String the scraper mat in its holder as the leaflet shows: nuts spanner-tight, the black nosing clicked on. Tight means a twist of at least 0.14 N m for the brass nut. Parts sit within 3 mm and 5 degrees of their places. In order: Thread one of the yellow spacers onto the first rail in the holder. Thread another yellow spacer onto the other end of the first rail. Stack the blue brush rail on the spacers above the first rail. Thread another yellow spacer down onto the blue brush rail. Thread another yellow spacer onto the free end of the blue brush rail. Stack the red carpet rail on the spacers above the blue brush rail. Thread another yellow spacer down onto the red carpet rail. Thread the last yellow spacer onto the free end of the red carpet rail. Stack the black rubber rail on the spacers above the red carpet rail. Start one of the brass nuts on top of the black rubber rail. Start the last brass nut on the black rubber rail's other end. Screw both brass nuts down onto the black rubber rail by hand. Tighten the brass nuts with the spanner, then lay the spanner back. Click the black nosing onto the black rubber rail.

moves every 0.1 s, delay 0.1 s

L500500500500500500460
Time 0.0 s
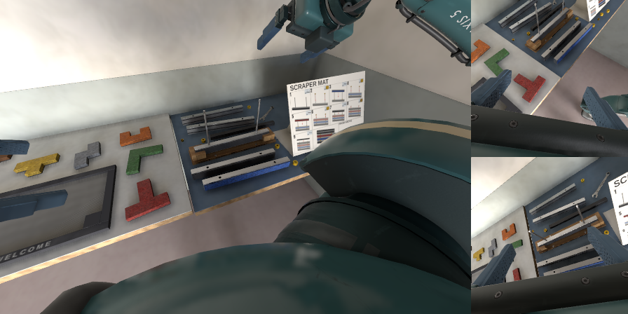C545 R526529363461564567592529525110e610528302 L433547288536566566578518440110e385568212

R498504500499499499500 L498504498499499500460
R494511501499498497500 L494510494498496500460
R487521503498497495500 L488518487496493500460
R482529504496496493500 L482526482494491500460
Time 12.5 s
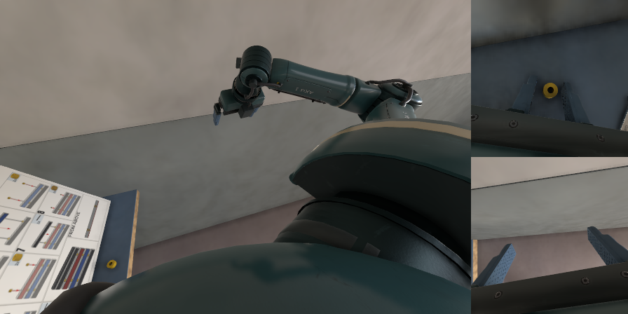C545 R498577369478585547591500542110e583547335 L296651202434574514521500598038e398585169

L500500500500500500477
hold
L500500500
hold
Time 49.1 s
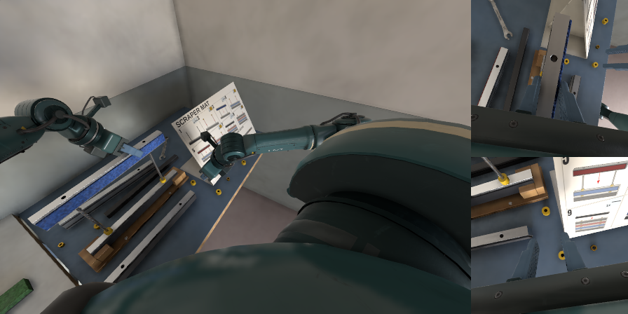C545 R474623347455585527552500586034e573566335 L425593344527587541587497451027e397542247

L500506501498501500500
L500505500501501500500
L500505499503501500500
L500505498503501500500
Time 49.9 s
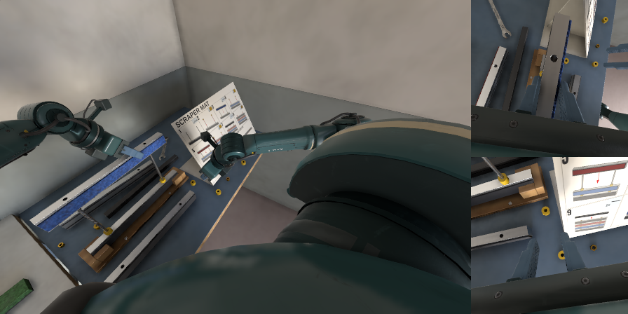C545 R473623348455585527552500586034e572566336 L425595343527587541587496450027e396543246

hold
L500503498502500501500
L501500497503500503500
L501497497503499505500
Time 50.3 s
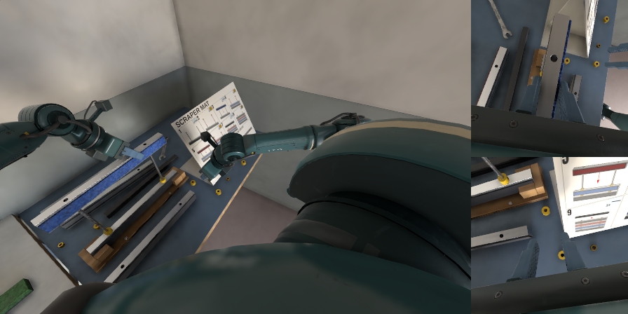C545 R474623347455585527552500586034e573566335 L425595343526586544587499450026e395543245

L502496497502499505500
L502500497501500504500
L500502498501500503500
L499503500500499501500
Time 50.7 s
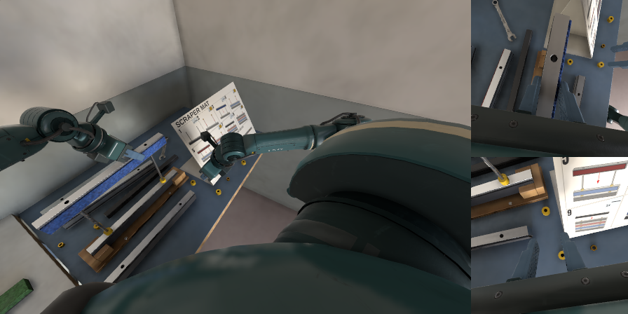C545 R474623347455585527552500586034e573566335 L426595342521586547587506450026e394542243

L500502500
L501501500
hold
hold
hold
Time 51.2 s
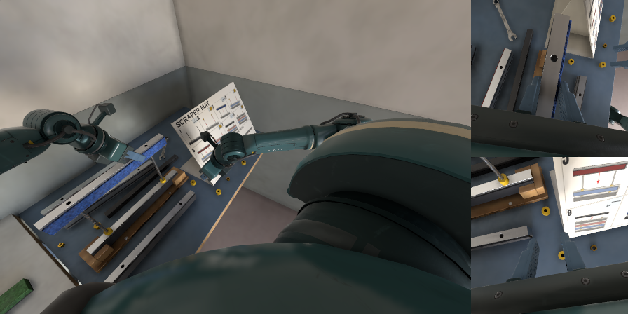C545 R474623347455585527552500586034e573566335 L426596342521586547587506451027e395542244

L499506501499500497500
L498513502498500495500
L498522501498500497500
L499528500
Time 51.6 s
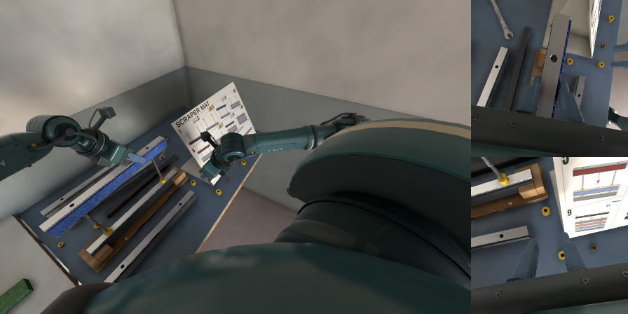C545 R474623347456585527552500586034e573566335 L425602343525585545587501451027e396547244

L499533500
L499534500
L500534500
L500534499
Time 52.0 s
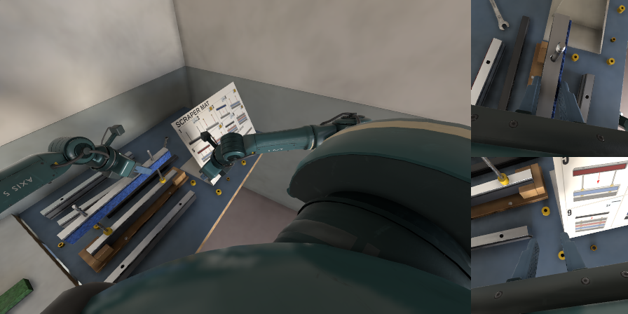C545 R474623347455585527552500586034e573566335 L425617343526585545587500450027e398555245

L499531499
L499527499
L500519500
L500513500499500500518
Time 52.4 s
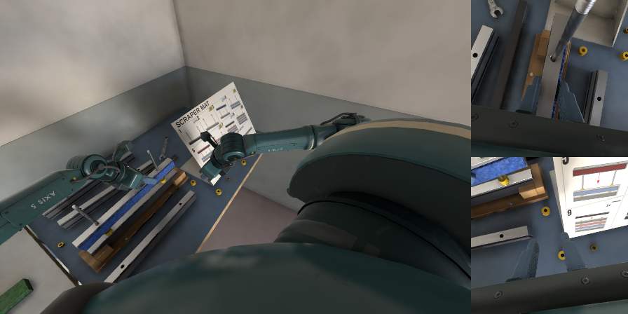C545 R474623347455585527552500586034e573566335 L425628343526585546587500450027e400560245

L499505500
L500502499
hold
hold
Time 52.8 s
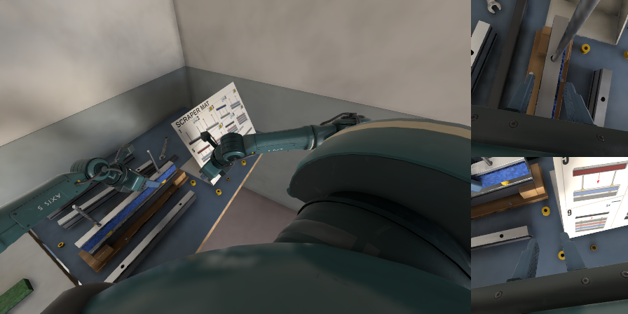C545 R474623347455585527552500586034e573566335 L425630343526585545587500450045e401562246

hold
R506503498500499500504 L498492497
R512507497499498499500 L497483494
R519513495499498499500 L494475492
R523519495499498499500 L491472490500500500494
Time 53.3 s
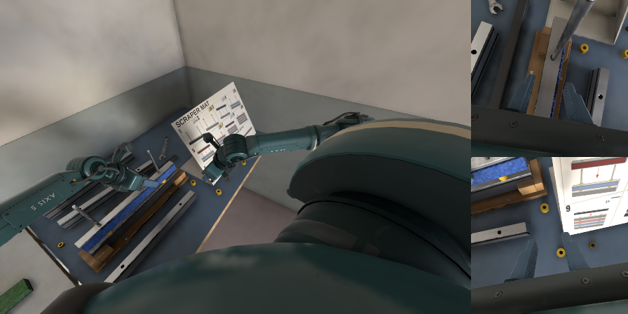C545 R477625347456586525550500587038e577565334 L424625341526586545587500450045e398558244

R518526496500498499500 L477476489500499500500e483483486
R509529497500499499500 L464484489500497500500
R502524499 L454495491500496500500
R499516501 L451503491500496500500
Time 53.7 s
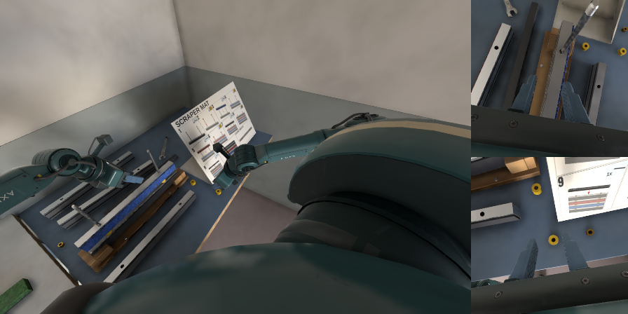C545 R483635345456587524548500588038e579566332 L413616337524586546588501453039e391553237

R499508501 L451508489499494500500
L453509486499493500500
L458511477499492500500
L464514469499491501500
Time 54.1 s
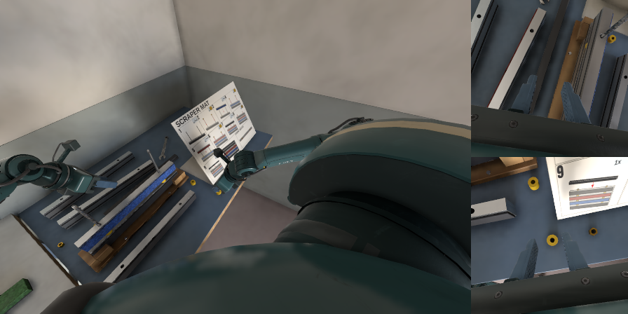C545 R483638345456587524548500588038e579567332 L394619332521586547592500460039e389555233

L471518464500491501500
L476523463500492500500
L481528469499494500500
L486531477499495500500
